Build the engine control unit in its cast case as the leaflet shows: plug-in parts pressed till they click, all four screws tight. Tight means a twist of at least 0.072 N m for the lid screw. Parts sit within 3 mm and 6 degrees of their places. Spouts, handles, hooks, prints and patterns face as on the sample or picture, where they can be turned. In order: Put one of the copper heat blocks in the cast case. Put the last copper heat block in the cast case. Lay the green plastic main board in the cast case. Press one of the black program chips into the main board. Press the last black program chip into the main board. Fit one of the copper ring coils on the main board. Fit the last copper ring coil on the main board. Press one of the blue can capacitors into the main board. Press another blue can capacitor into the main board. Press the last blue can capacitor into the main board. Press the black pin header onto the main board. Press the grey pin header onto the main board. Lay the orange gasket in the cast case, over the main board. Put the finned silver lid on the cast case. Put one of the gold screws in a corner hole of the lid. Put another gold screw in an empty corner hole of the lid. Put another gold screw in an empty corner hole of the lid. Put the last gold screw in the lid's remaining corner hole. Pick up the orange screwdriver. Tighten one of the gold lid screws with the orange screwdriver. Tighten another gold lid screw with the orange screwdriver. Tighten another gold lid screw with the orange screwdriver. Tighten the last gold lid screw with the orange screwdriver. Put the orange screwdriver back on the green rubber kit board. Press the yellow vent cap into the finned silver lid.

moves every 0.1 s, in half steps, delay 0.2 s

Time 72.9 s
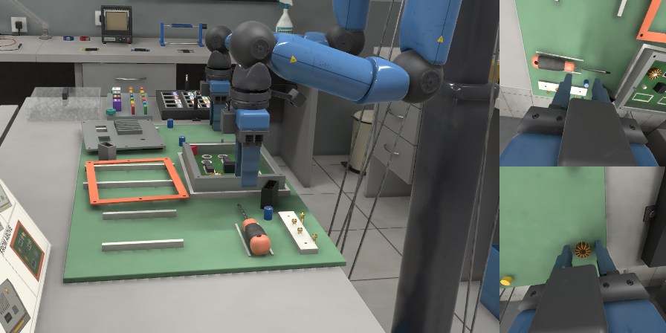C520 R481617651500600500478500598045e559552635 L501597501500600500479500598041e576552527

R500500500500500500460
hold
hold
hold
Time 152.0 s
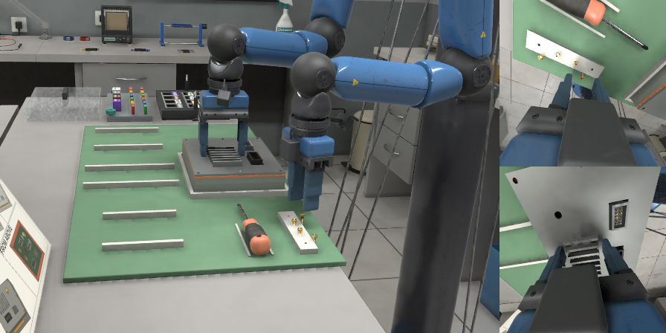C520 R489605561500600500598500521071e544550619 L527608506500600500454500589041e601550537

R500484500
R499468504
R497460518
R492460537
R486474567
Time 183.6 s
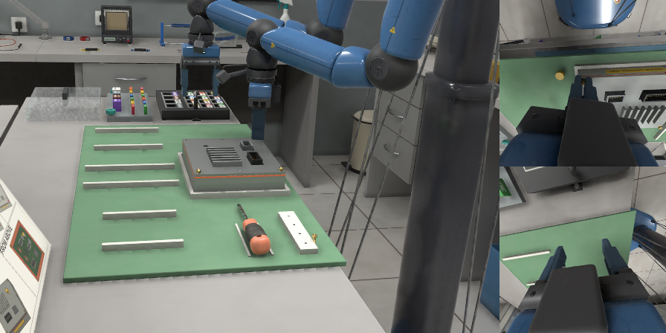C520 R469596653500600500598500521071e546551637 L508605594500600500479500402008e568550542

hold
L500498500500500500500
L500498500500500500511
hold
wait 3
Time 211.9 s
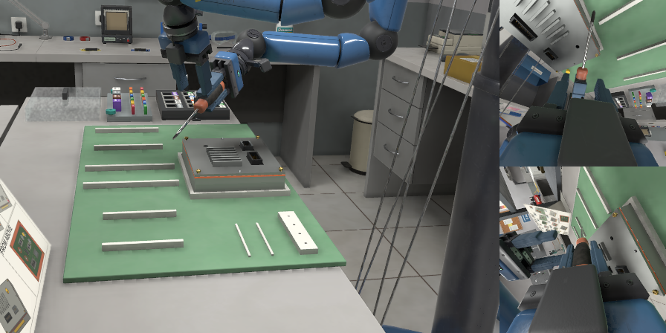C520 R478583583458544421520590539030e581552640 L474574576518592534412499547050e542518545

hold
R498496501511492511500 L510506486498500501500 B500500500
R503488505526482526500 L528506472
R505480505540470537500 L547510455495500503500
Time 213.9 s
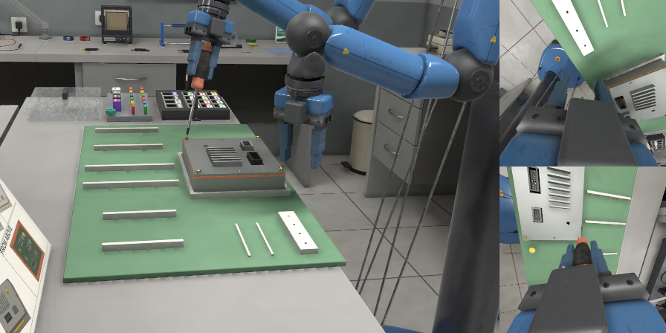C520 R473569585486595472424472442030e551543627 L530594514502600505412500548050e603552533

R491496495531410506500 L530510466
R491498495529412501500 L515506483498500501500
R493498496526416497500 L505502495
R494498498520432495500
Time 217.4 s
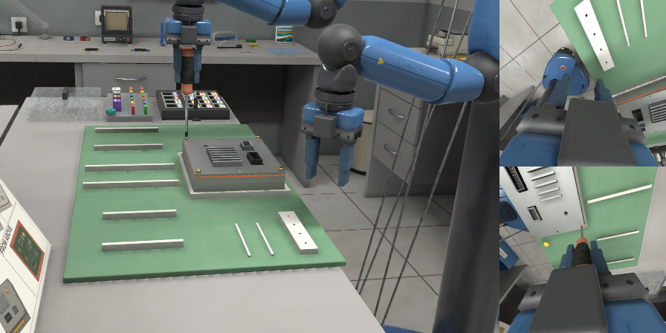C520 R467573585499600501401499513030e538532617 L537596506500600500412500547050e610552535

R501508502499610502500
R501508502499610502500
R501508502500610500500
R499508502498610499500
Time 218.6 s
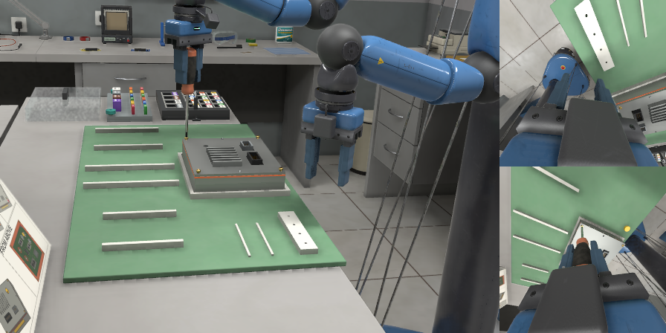C520 R468573585500600501581500559030e538533617 L537596506500600500412500547050e610552535

R498510499498610501500
R499510498499610502500
R499510498499610502500
R498510499499610502500
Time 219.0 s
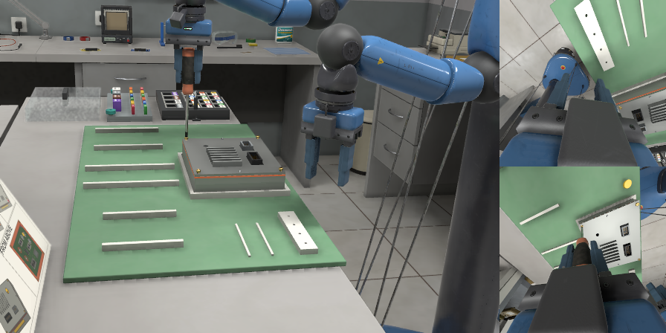C520 R468573585499600501595501470030e538533617 L537596506500600500412500547050e610552535

R498510499500602500500
R498510501500564500500
R499510502499524502500
hold
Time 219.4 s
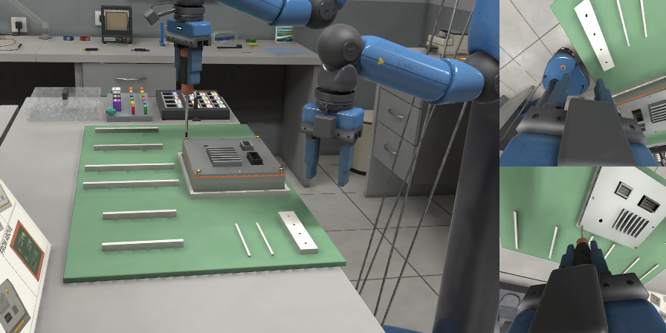C520 R468573585500600501564501423030e538532617 L537596506500600500412500547050e610552535

hold
R498500499500496500500
R500492500500486500500
R499490502500448500500
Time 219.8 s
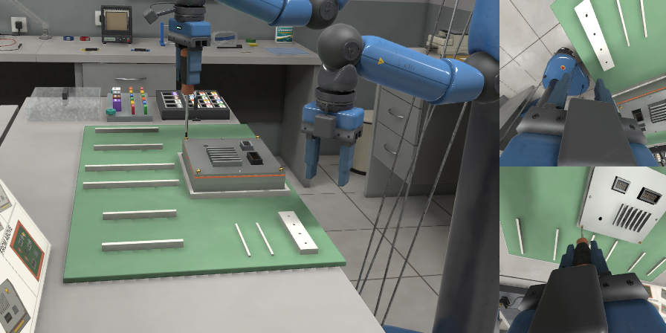C520 R468573585499600500563501422030e538533617 L537596506500600500412500547050e610552535

R501494502500408500500
R503496503500390500500
R504498501500386500500
R501500502502386499500
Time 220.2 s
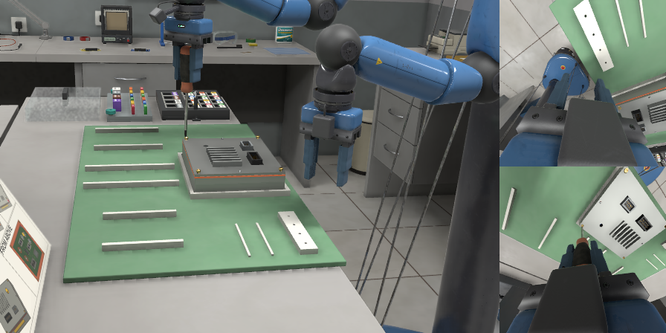C520 R467571585499600500596501471030e538533618 L537596506500600500412500547050e610552535

R499500502502386499500
R499498502500386500500
R499498502500386500500
R499500502500384500500
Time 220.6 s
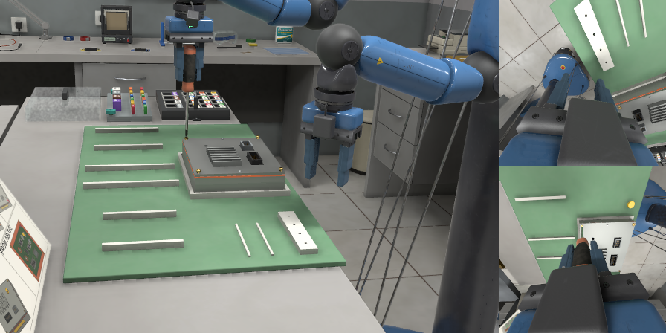C520 R468571586499600500578500563030e538533618 L537596506500600500412500547050e610552535

R499500502501384498500
R500498500502386499500
R498498499502386501500
R498500499500384500500
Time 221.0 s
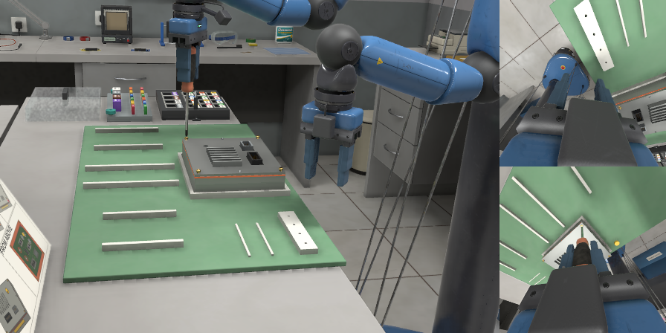C520 R467571586500600501512499599030e538532618 L537596506500600500412500547050e610552535

R498500499500384500500
R498498499500386500500
R498498499500386500500
R501500498500384500500
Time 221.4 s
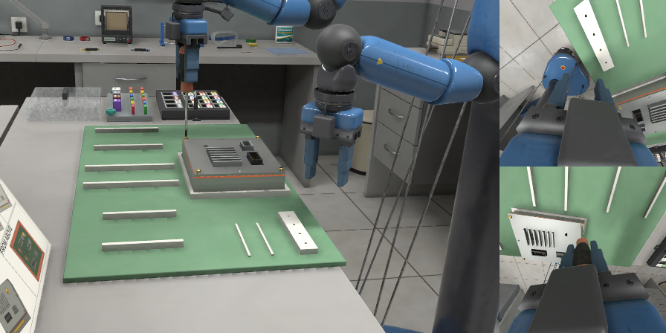C520 R467571586499600500432499573030e538532618 L537596506500600500412500547050e610552535

R501502498502386501500
R501504498502386501500
R501504498500384500500
R501504498500384500500
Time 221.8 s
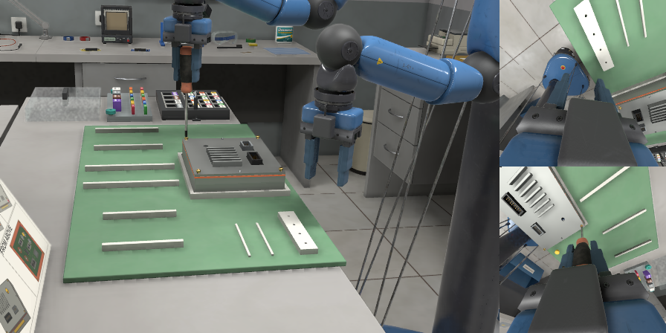C520 R467572585499600501400499494030e538532617 L537596506500600500412500547050e610552535

R501506498502394501500
R501508498502434501500
R500506500500484500500
R498506501500546500500
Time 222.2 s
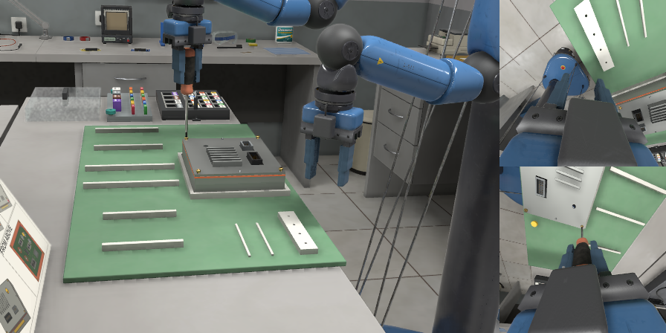C520 R467573585500600501429500430030e538532617 L537596506500600500412500547050e610552535

R497506503498594499500
R499506504499614502500
R499508502499618502500
R499508502499618502500
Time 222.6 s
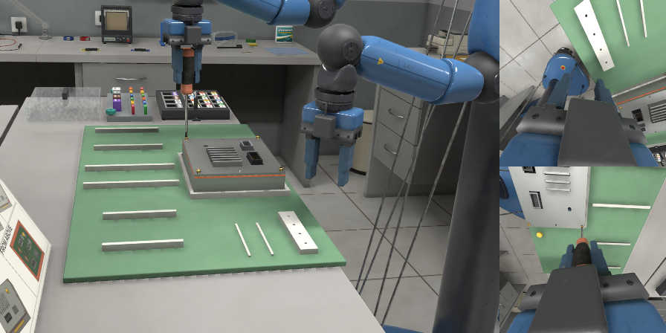C520 R467573585500600500402500478030e538532617 L537596506500600500412500547050e610552535

R499508502499618502500
R499508502500618500500
R499508504500618500500
R499508504499618502500
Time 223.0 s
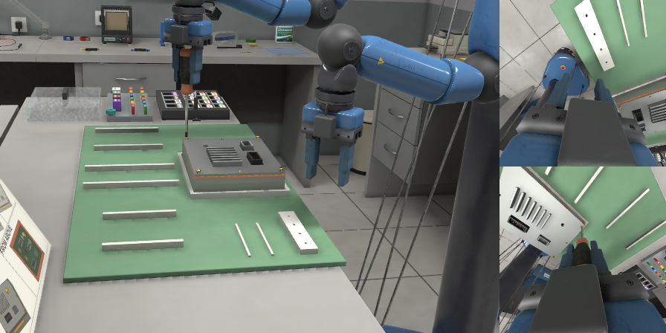C520 R467573586500600501421499561030e538532617 L537596506500600500412500547050e610552535

R501508502499618502500
R501508502499620502500
R501508502499618502500
R500508500500618500500
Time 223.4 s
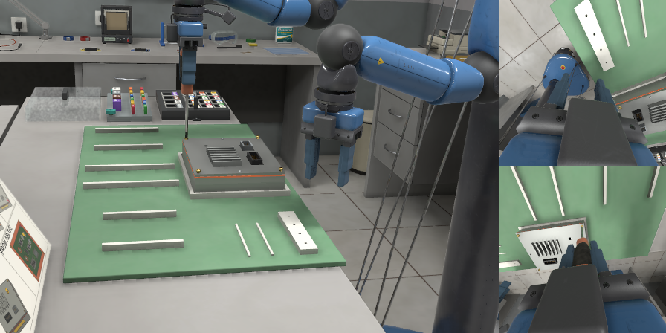C520 R467573586500600500497500600030e538533618 L537596506500600500412500547050e610552535

R500508500500618500500
R502508501499618502500
R502508501499618502500
R500508500500618500500
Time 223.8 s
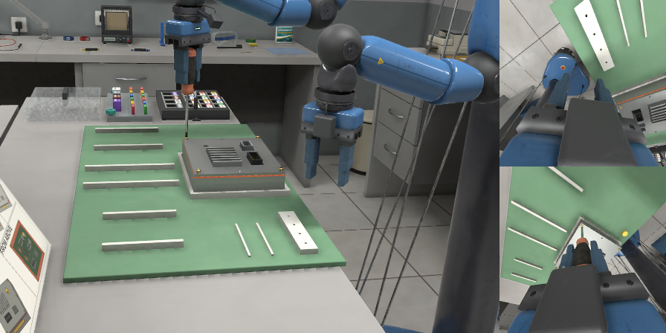C520 R468573586500600500575500567030e538533618 L537596506500600500412500547050e610552535

R500508500500620500500
R501508498500620500500
R501508498500618500500
R500508500500616500500
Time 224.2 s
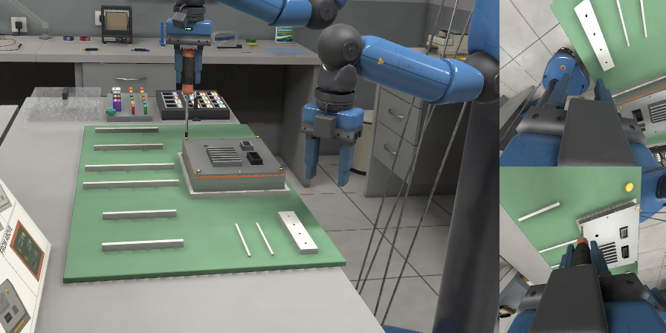C520 R468573585500600500599500484030e538533618 L537596506500600500412500547050e610552535

R500508500500610500500
R500508500500570500500
R500508500502526501500
hold
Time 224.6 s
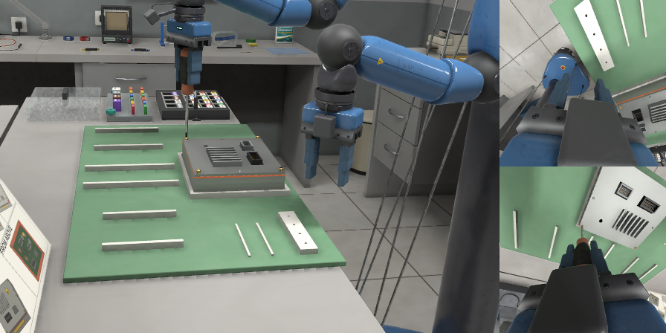C520 R468573585500600500563500423030e538533618 L537596506500600500412500547050e610552535

R499508502500502500500
R499506502
R499500502500498500500
R499494502500488500500
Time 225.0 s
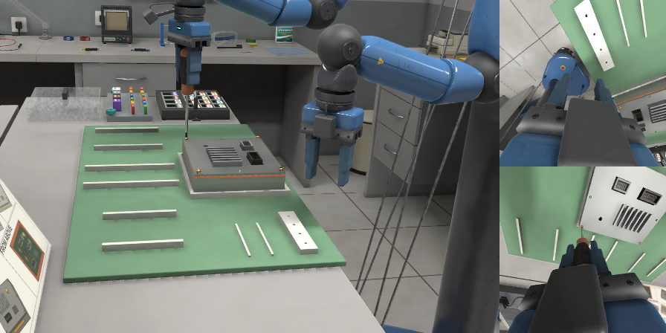C520 R468573585500600500563501422030e538533617 L537596506500600500412500547050e610552535

R499492502500448500500
R501492502502408501500
R504496501502390501500
R502498501500386500500
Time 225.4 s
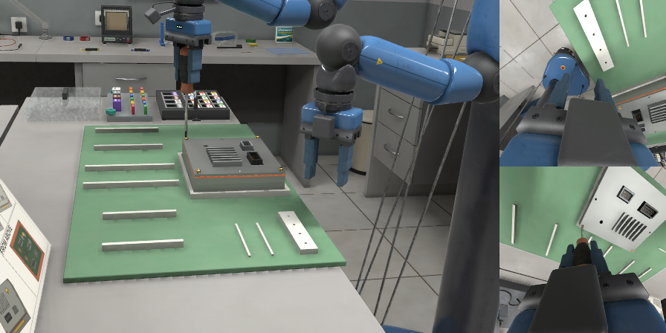C520 R467572585499600501587501451030e538533617 L537596506500600500412500547050e610552535

R499500502501386498500
R499500504501384498500
R499500502500384500500
R499498502500386500500
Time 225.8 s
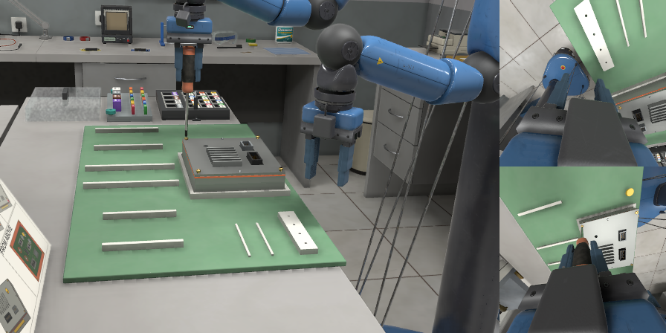C520 R467572586500600500589500546030e538533618 L537596506500600500412500547050e610552535

R500498500501386498500
R500498500501386498500
R500500500500386500500
R498498499500384500500
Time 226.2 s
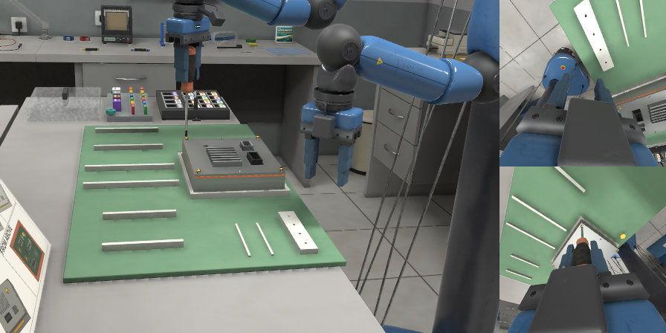C520 R467572586500600500533500594030e538532618 L537596506500600500412500547050e610552535

R498498499502384501500
R498498499500386500500
R500500500500386500500
R500500500500386500500
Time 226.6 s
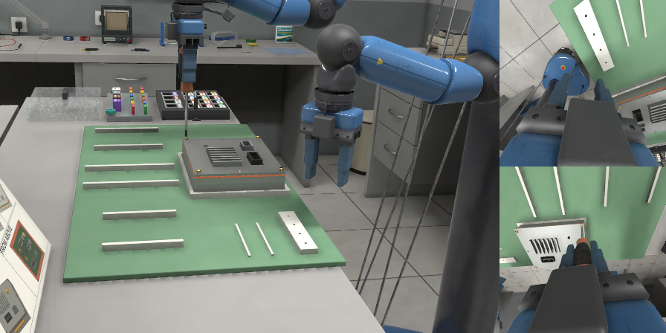C520 R467572586500600500440500580030e538532618 L537596506500600500412500547050e610552535

R501500498502384501500
R501500498502384501500
R501504498500386500500
R501506498500386500500
